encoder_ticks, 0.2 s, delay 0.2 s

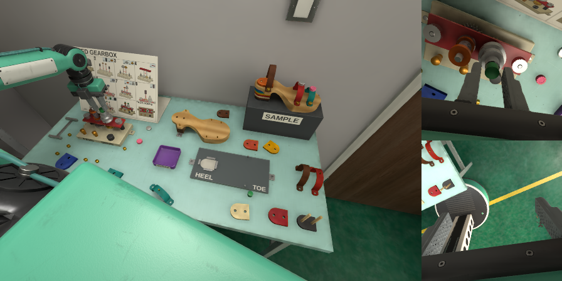R joints 147 61 -120 97 -62 108 -146, 495 -412 523, 0 0 -100, 0 -100 0, 110. L joints 44 93 -60 89 93 -74 23, 431 691 135, 0 0 -100, 44 -90 0, 27. Torso joints 676. Base. Head 27 52. Camera 121 35 660, 55 28 -79, 46 -89 0
3723,2742,684,3153,1346,3280,382,110,2543,3107,1370,3065,3103,1207,2306,27,676,0,0,2048,2356,2639

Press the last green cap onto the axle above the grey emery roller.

3723,2742,683,3153,1346,3279,382,110,2551,3120,1383,3109,3100,1190,2337,27,676,0,0,2048,2355,2639
